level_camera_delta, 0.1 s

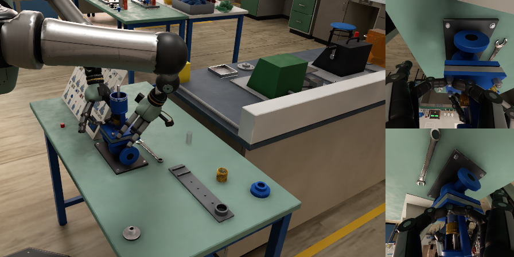R -154 654 1095, -46 87 17, -33 0 -94, 6, tips 0 -13 130, 23 89 140, 0 11 131, -23 82 144. L -269 657 1116, 24 87 -43, 87 0 49, 7, tips 0 13 128, 23 -79 145, 0 -12 130, -23 -79 145. Base. Camera 778, 4 50 86, 100 -7 0

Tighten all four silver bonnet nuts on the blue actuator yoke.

R500500501500500500494t500510494i500500500m500483490r500500500 L500500501500500500493t500491495i500501500m500516491r500501500 B500500500
